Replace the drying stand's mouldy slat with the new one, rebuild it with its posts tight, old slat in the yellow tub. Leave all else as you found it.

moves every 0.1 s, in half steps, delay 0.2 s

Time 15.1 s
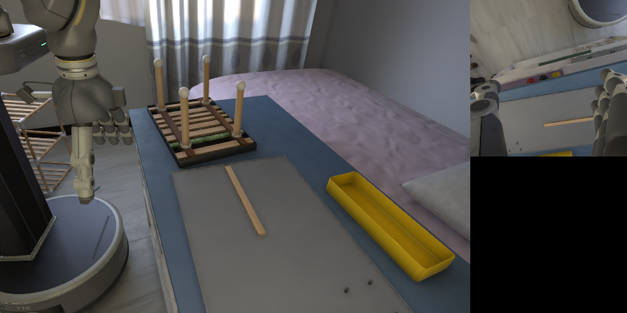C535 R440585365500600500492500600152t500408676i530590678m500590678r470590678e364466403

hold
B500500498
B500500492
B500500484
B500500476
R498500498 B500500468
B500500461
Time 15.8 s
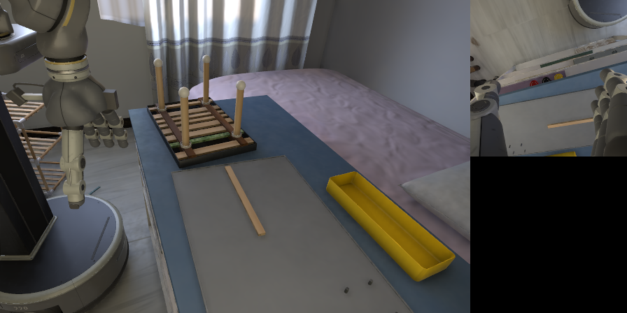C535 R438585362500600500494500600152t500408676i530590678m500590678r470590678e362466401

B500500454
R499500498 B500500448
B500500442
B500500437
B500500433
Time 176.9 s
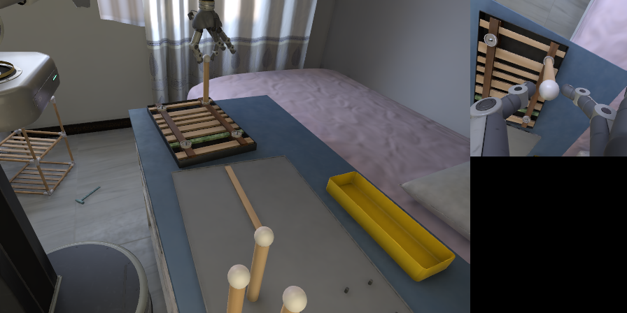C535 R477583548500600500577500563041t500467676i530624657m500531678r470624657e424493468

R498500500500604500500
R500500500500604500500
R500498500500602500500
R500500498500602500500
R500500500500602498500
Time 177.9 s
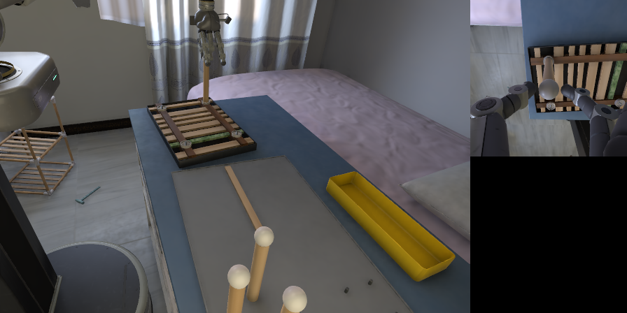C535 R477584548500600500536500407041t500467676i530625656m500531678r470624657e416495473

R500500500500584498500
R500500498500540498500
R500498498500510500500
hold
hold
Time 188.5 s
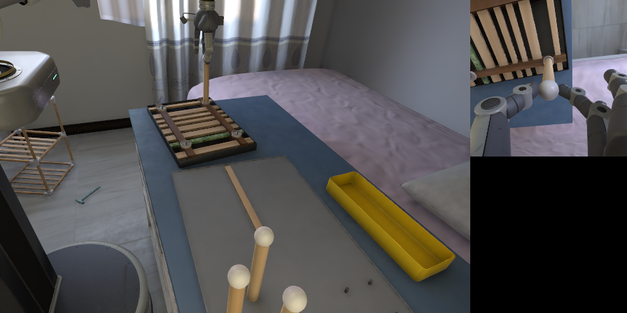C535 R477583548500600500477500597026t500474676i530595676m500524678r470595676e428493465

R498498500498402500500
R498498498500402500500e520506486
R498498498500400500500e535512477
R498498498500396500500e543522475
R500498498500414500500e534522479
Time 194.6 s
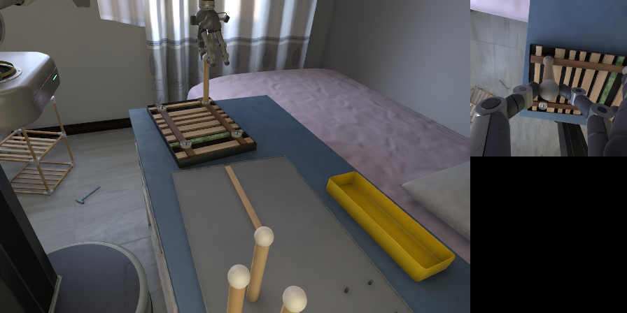C535 R477583549500600500552500414027t500474676i530616664m500525678r470616664e417495472

R500498500500400500500i500492505r500492505
R500498500500400500500i500492505r500492505
R500498500500400500500i500493504r500493504
R500498500500400500500
R500498502498398500500
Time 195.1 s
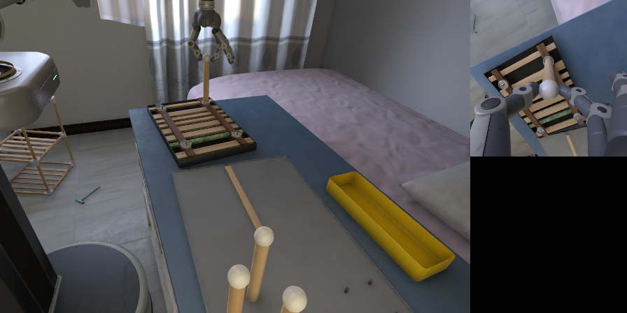C535 R477583548501600500600499504027t500474676i530603673m500524678r470602673e421493469

R500498502498398500500
R500498500500400502500
R500498500500400502500
R498498500500400500500
R498498500500400500500
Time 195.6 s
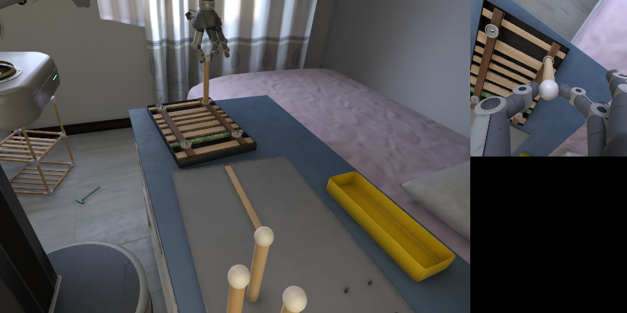C535 R477583548501600500561500579027t500474676i530598675m500524678r470598675e425493467

R500498500500398500500
R500498500500398500500
R498498500498400500500
R498498500498400500500
R500500498500400500500
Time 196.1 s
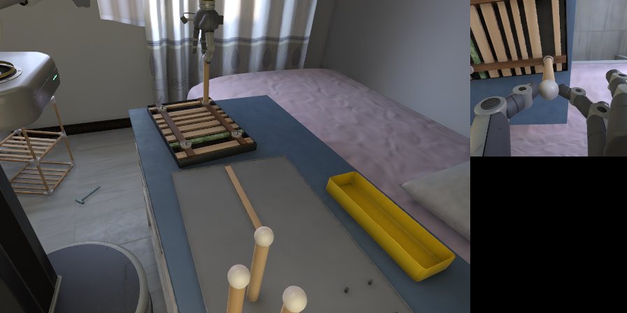C535 R477583548500600501460500591027t500474676i530598675m500524678r470598675e428493465

R502500498500400500500
R500498498500400500500
R500500500500404500500e520508488
R502496500500438500500e522510486
R502494500500478500500
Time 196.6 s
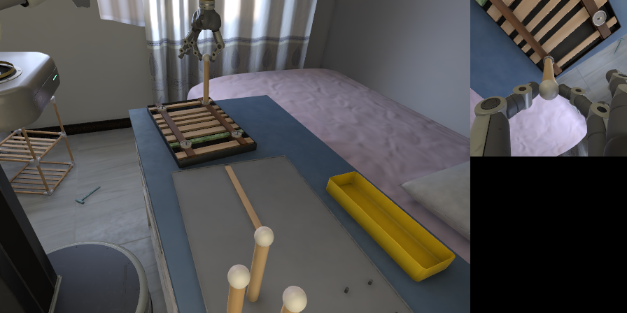C535 R477583548500600500404500528027t500474676i530598675m500524678r470598675e431494463

R498496500
hold
hold
hold
hold
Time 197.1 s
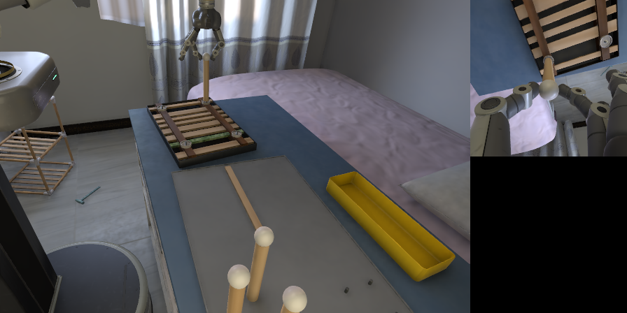C535 R477582549500600500400500491027t500474676i530598675m500524678r470598675e433495462

R500484500
R500468498
R502450486500504500500
R505444472500512500500
R513458444500522500500e513440450
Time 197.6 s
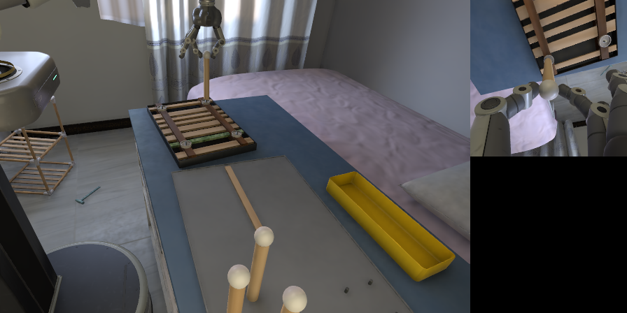C535 R477580549500600500400500491027t500474676i530598675m500524678r470598675e433494461

R520480416500532500500e520430430
R526496395500542500500
R527502385500546502500
R527506383500546502500
R527506383498546502500
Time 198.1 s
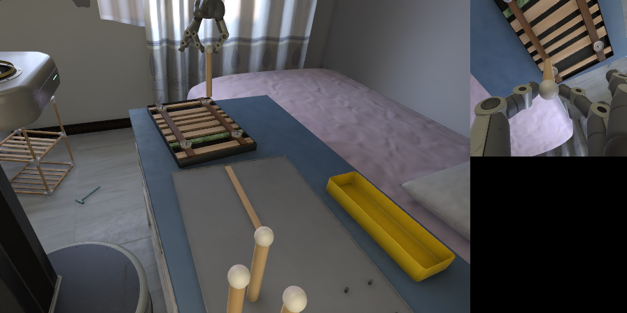C535 R482571531501600500401501516027t500474676i530598675m500524678r470598675e436477446

R527506381498546502500
R527506383500546500500
R529506383500546500500
R527506383498546502500
R527506383498546502500
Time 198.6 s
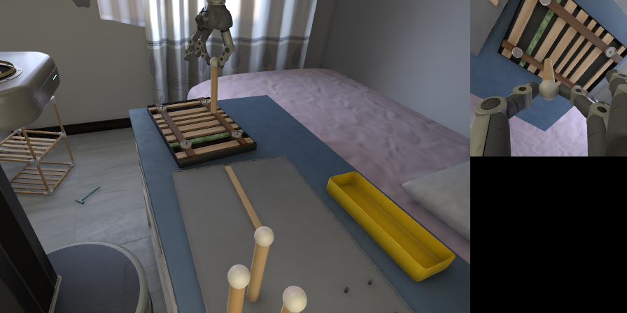C535 R489573498501600501418500557027t500474676i530598675m500524678r470598675e435462426

R527506383498546500500
R527506383500546500500
R527506385500546500500
R529506383498546500500
R529506383498546502500
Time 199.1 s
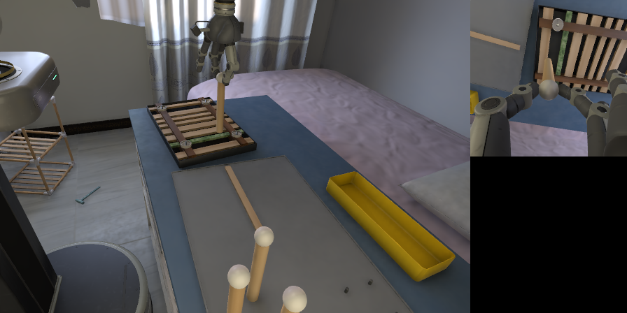C535 R496574466500600501451500587027t500474676i530598675m500524678r470598675e431453412

R527506385500546502500
R527506383500546500500
R527506383498546500500
R527506385498546500500
R527506385500546500500
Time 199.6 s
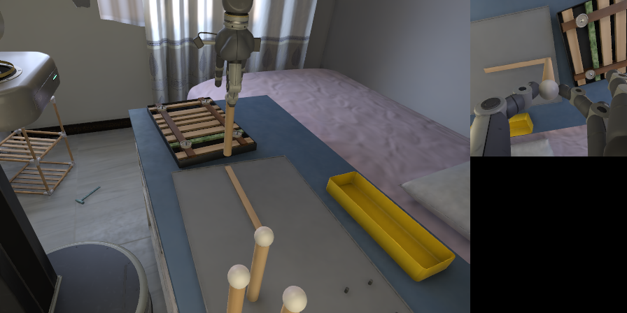C535 R503576437500600501489499599027t500474676i530598675m500524678r470598675e430450401

R527506383500546500500
R527506383498546500500
R527508383498546500500
R527508385500546500500
R529506383500546498500
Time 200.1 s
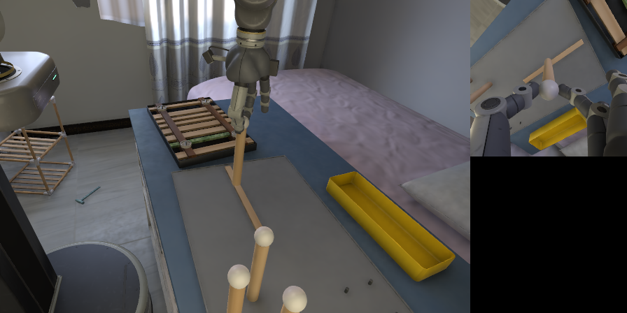C535 R512578401500600500538500593027t500474676i530598675m500524678r470598675e432452392

R527506383498546498500
R527506385498546500500
R526506391500544500500
R524508399500540500500
R516520424498530500500
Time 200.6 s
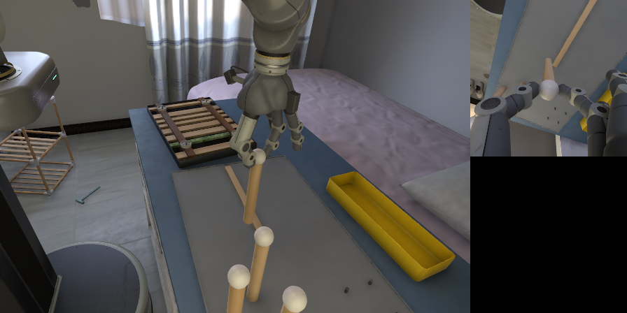C535 R519580369500600500574500567027t500474676i530598675m500524678r470598675e438457382

R511532452498518498500
R506540480500508498500
R500544494
R498534500
R500522502
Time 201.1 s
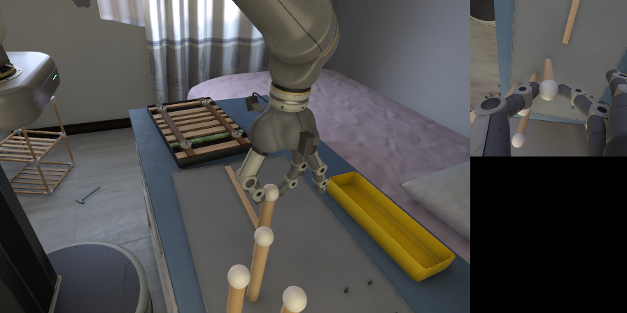C535 R523586351500600500588500547027t500474676i530598675m500524678r470598675e444465375

R500508502
hold
hold
R500500500t500506498i500499500m500491497
Rt500501500i500499500m500499500
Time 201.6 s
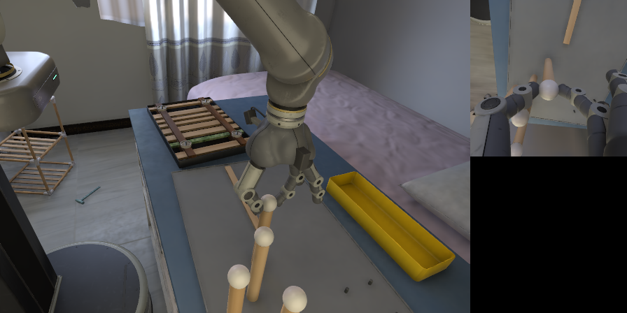C535 R523592351500600500588500547027t500474676i530598675m500524678r470598675e446467375

Rt500498500i500501500m500501500
Rt500497500i500501500m500502500
Rt500496500m500503500
R500498500t500492500i500507496m500508500r500508496
R500490500t500492500i500514491m500508500r500515491
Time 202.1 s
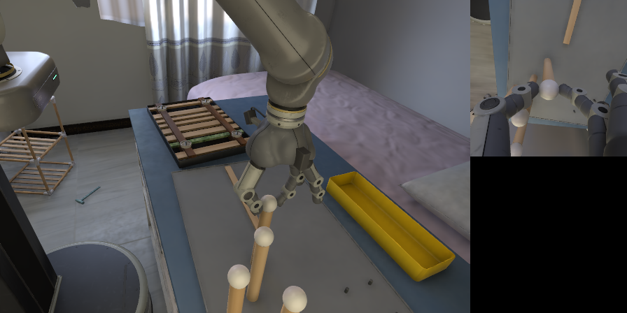C535 R523593351500600500588500547031t500472676i530599675m500527678r470598675e446467375

R498480500i500515490r500515491
R498464500i500515489r500512491
R500452500i500513490r500510492
R500458502t500499500r500510492
R500474500i500506496
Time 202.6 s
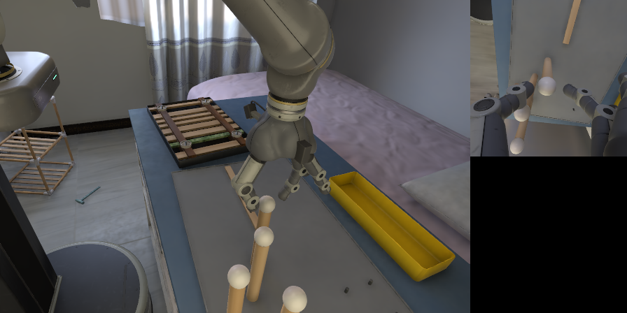C535 R523588351500600500588500547048t500463676i530614665m500535678r470614666e444465375

R500488500r500504496
Ri500501499
hold
R500500500i500502498
hold
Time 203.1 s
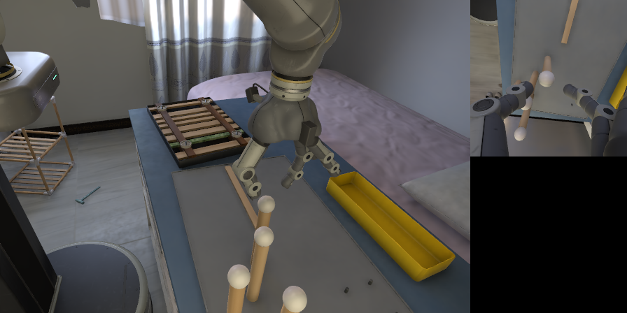C535 R523581351500600500588500547049t500463676i530623658m500535678r470624658e442462376

hold
hold
R500502500
Ri500503497
hold
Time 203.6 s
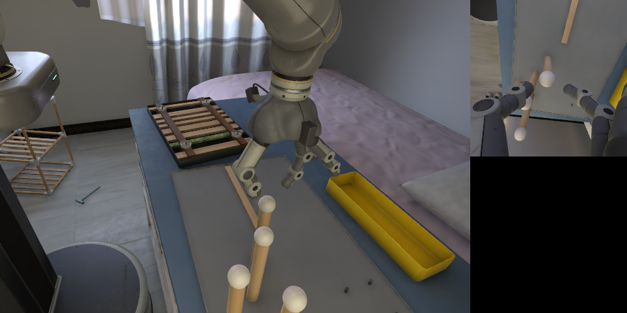C535 R523581351500600500588500547049t500463676i530623659m500535678r470624657e442462376

hold
hold
Rt500499500m500501500
Rt500490503m500510502
Rt500472505m500528504
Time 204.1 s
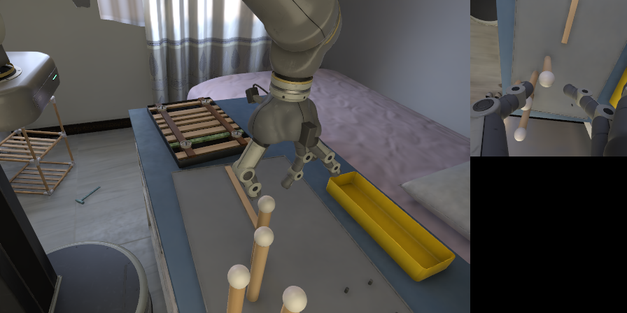C535 R523582351500600500588500547049t500463676i530622659m500535678r470624657e442462376

Rt500455502m500542502
Rt500458498m500539498
Rm500528495
Rt500486496
Rt500490497m500507498
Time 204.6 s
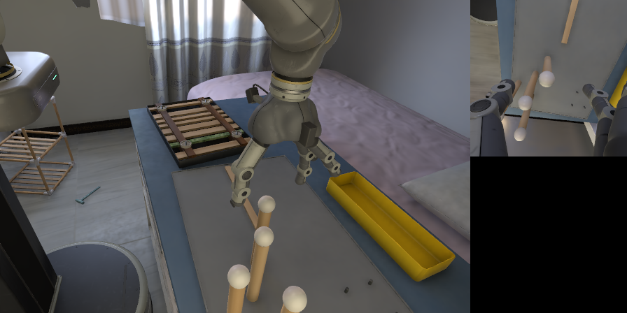C535 R523582351500600500588500547129t500424680i530622659m500576682r470624657e442462376

Rt500494498
Rt500497499
R500498500t500504499i500502498m500494500
R500488502t500512500m500487500
R500478504m500488500
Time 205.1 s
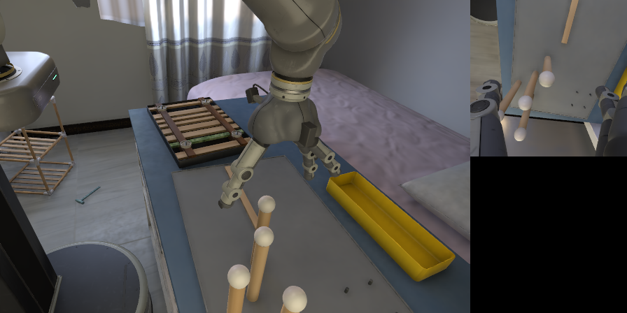C535 R523582351500600500588500547152t500408676i530622659m500591678r470624657e442462376

R500474514t500510500i500503497m500489500
R497478526t500508500m500489500
R495488540t500507500m500489500
R495498552t500506499m500489500
R494512568t500507499m500489500
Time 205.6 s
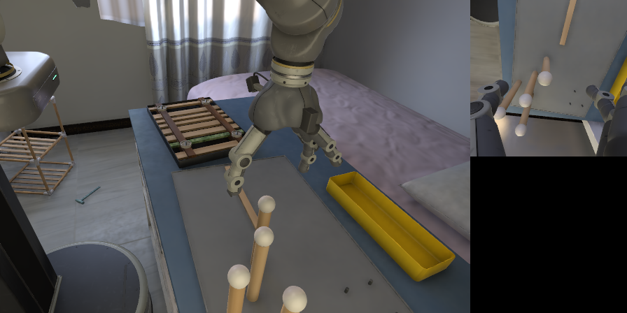C535 R523577354500600500588500547127t500422677i530621660m500572678r470624657e440460378

R494524580t500507499m500488500
R494532588500500498500t500508500m500488500
R492534592t500509500m500488500
R490532592t500509500m500488494
R492532592502500500500t500510500m500488489
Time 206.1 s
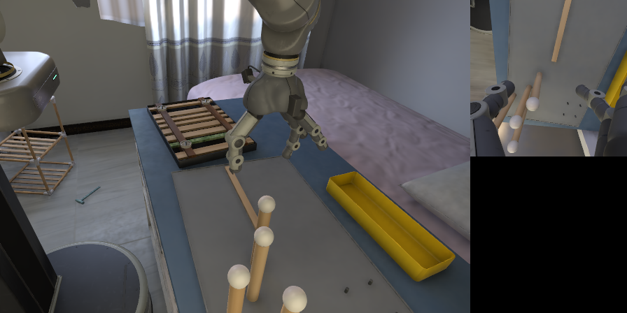C535 R522580370500600500588500547102t500431676i530621661m500556678r470624657e439458386

R494534594502500498500t500510500m500487483
R492534592t500510500m500490488
R490534592t500509498m500497493
R492532592t500511491m500499498
R494534592t500512487
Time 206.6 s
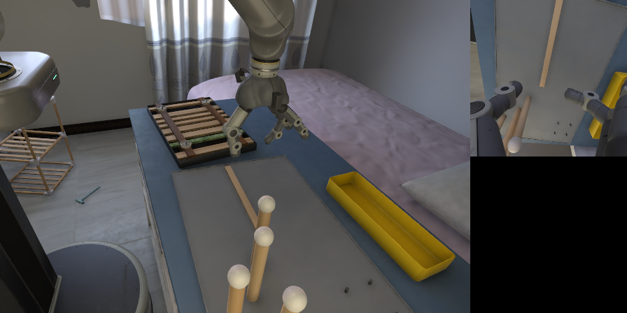C535 R519590399502600501589498546065t500446676i530621661m500534662r470624657e441459397

R492534594502500498500t500512484m500499500
R492532594t500508494m500497499r500500501
R490532592t500501504i500502499m500493498r500497503
R492534592t500498503i500504496m500500501r500500501
R492536594t500501496m500502501
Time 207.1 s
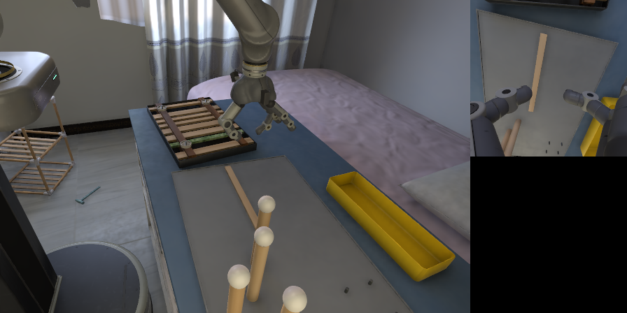C535 R517600424502600501589497546045t500464660i530621661m500532660r470625657e444464409

R492534594502500498500t500503494r500501499
R492532592t500501499i500500501m500497499r500499500
R492532592t500501499i500501500m500501500r500501498
R492534592500500498500i500499501m500497499r500502498
R492534592t500501498i500500499m500502500r500503497
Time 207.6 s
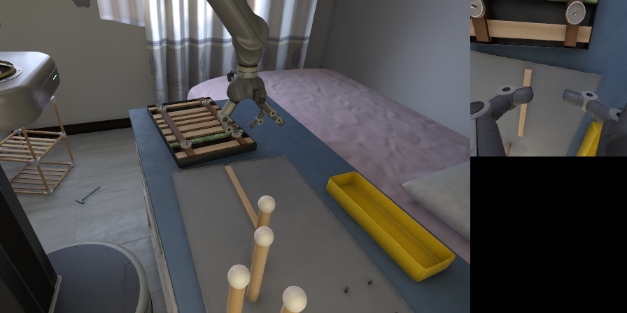C535 R515609450503600502589497546043t500465659i530625657m500531660r470622660e446472423

R492534588502500498500i500501499r500503497
R494538576i500501499
R495542562r500503497
R497544546r500503497
R497542530r500503497
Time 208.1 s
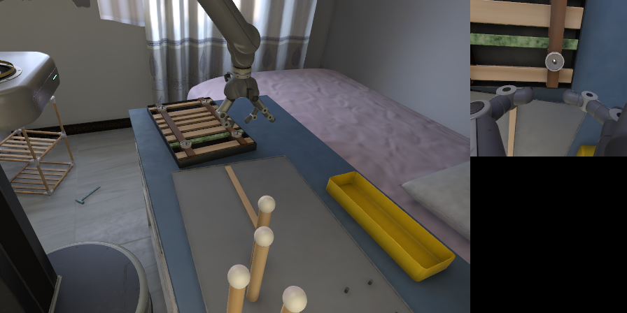C535 R513619475504600502589496546042t500466658i530625657m500531660r470618663e447483438

R500534514
R500524504r500505496
R498512500502500498500r500506495
hold
Rr500505496
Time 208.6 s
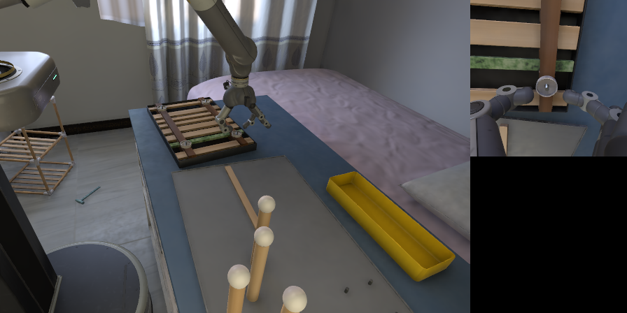C535 R512629482504600502589496546042t500466658i530625657m500532660r470615665e449492443

Rr500505496
R502502500t500506500m500496500r500506495
R500512500
R500520498m500496501
R500514498t500504500m500496501
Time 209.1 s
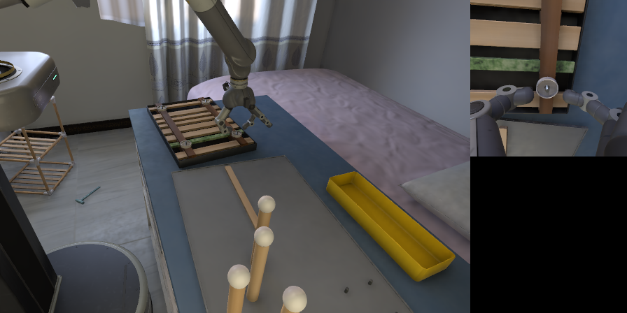C535 R512630482504600503589495546042t500466658i530625657m500532660r470622660e449492443

Rm500495500
R500502500m500495500
Rt500503500m500498500
Rm500500499
Rt500503500
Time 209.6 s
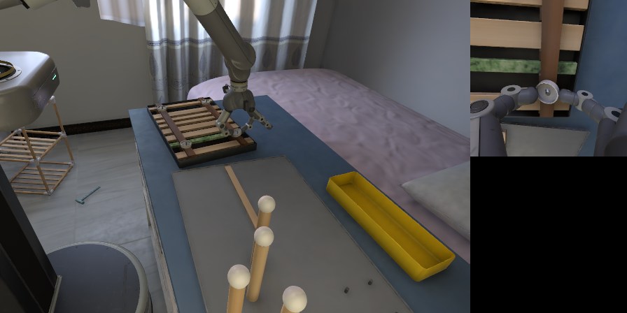C535 R512632482504600503589495546029t500472658i530625657m500525660r470623658e449494443

Rt500503501
Rt500503500
R500500500t500503500
R500498500t500503500
R500494500
R500490500t500503500
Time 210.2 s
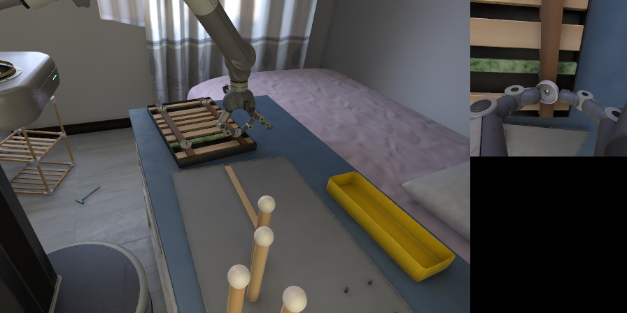C535 R512632482504600503589495546025t500477657i530625657m500525660r470623658e449494443

hold
Rt500503500
hold
Rt500502500
Rt500502500
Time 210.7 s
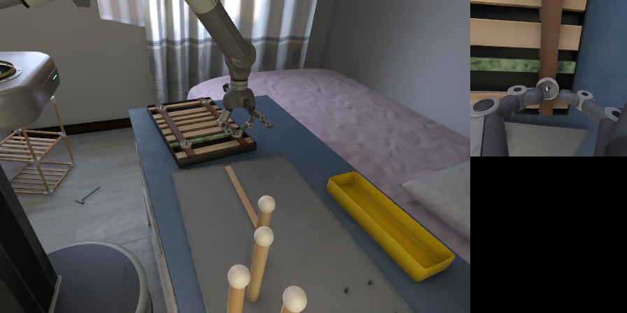C535 R512631482504600503589495546021t500481658i530625657m500525660r470623658e449493443

Rt500492500
Rt500484500m500507500
R500500500500498500500
Rt500490500
hold
R500498500500502500500
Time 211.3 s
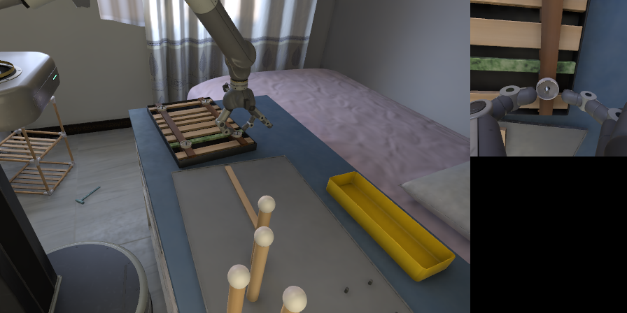C535 R512631482504600503588495547038t500469658i530625657m500531660r470623658e449493443

hold
hold
hold
R500496498
R498492498
R500492500
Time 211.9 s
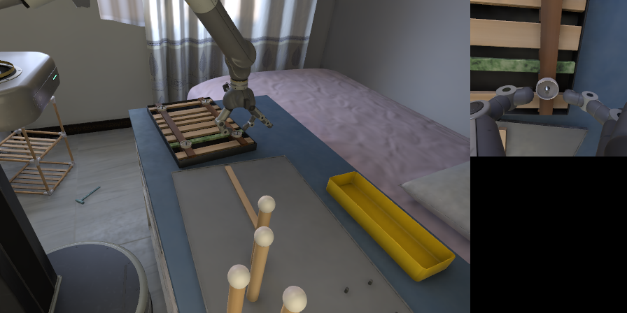C535 R512631482504600503589495546043t500466658i530625657m500532660r470623658e449493443

hold
hold
hold
R500494500
R500490500
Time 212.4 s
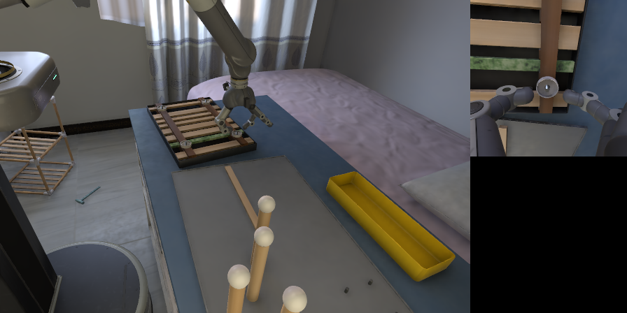C535 R512630482504600503589495546043t500466658i530625657m500532660r470623658e449492443

R500498500
R498508500
R500508500
R500502500
hold
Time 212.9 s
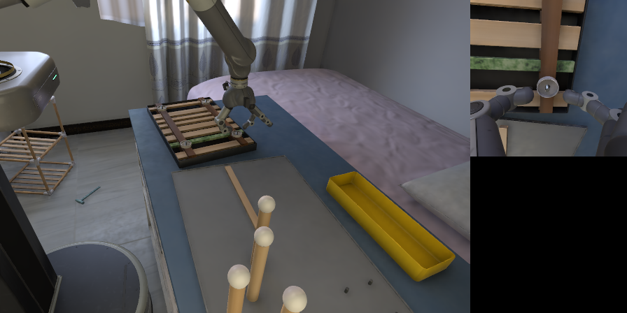C535 R512630482504600503589495546043t500466658i530625657m500532660r470623658e448492443

hold
R500512500t500507500m500496500
R500522498t500508500
R500518498m500496500
Rm500496500
Rt500497500m500496500
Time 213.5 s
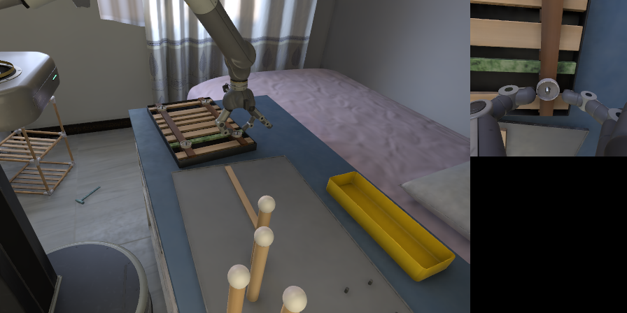C535 R512632482504600503589495546036t500470658i530625657m500529660r470623658e449494443

Rt500497500m500496501
Rm500496501
Rt500501500m500500501
Rt500503499i500497503m500499499r500499500
Ri500493506r500497503
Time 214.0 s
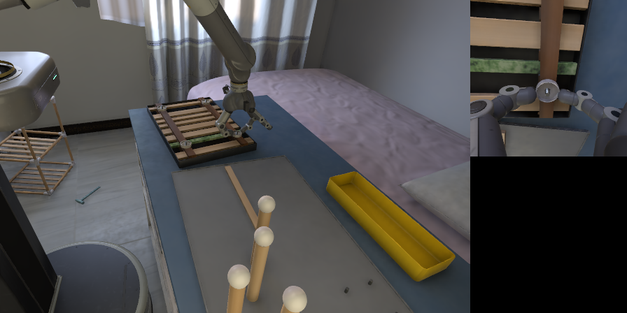C535 R512633482504600503589495546031t500470658i530625657m500524660r470623658e449494443

Rt500504499i500493506m500497498r500496503
Ri500494505r500498502
R500498500t500502500i500494504r500498502
R500496500m500496499r500496503
R500492500i500496502r500498501
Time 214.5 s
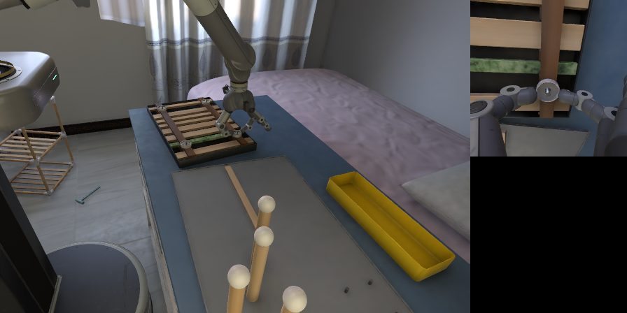C535 R512633482504600503589495546030t500471658i530618662m500524660r470619662e449494443

R500490500i500497502
hold
hold
hold
R500494500
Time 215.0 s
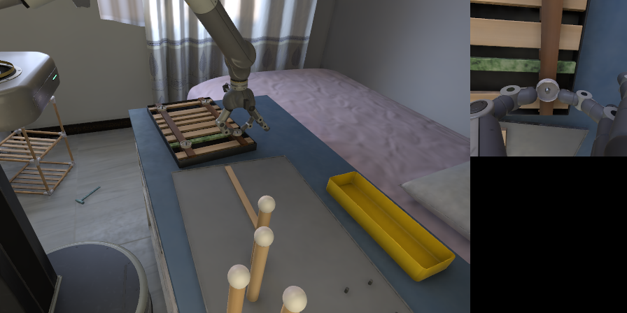C535 R512631482505600503589495546030t500471658i530611667m500524660r470611668e449493443

R500488500
R500480500
R500470498
R498456492
R494450482
